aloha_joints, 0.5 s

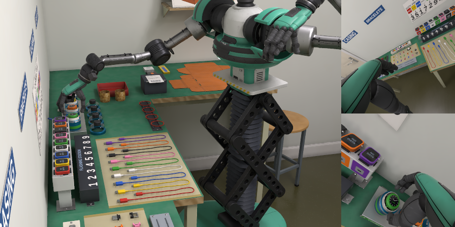R joints 52 21 -35 61 19 -67 35, 673 -241 912, -1 0 -100, 97 -24 0, 56, tips 15 11 124, 24 82 126, 6 82 125, -10 40 67, -21 39 60. L joints 97 123 -49 119 111 -92 3, 236 476 1279, 0 0 -100, -100 0 0, 96, tips 15 12 123, 21 -106 124, 4 -106 125, -13 -107 122, -28 -104 102. Torso joints 328. Base. Camera 1121 1455 1634, -43 -81 -39, -88 47 0
[1.686, 2.152, -0.860, 2.080, 1.939, -1.600, 0.045, 1.00, 0.015, 0.012, 0.123, 0.021, -0.106, 0.124, 0.004, -0.106, 0.125, -0.013, -0.107, 0.122, -0.028, -0.104, 0.102, 0.908, 0.367, -0.615, 1.067, 0.333, -1.161, 0.603, 0.59, 0.015, 0.011, 0.124, 0.024, 0.082, 0.126, 0.006, 0.082, 0.125, -0.010, 0.040, 0.067, -0.021, 0.039, 0.060, 0.328, 0.000, 0.000, 0.000]

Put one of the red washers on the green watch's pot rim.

[1.686, 2.153, -0.859, 2.080, 1.939, -1.600, 0.045, 1.00, 0.015, 0.012, 0.123, 0.021, -0.106, 0.124, 0.004, -0.106, 0.125, -0.013, -0.107, 0.122, -0.028, -0.104, 0.102, 0.739, 0.488, -0.582, 1.469, 0.324, -1.345, 0.705, 0.76, 0.015, 0.003, 0.124, 0.024, 0.091, 0.126, 0.006, 0.091, 0.125, -0.010, 0.040, 0.067, -0.021, 0.039, 0.060, 0.328, 0.000, 0.000, 0.000]
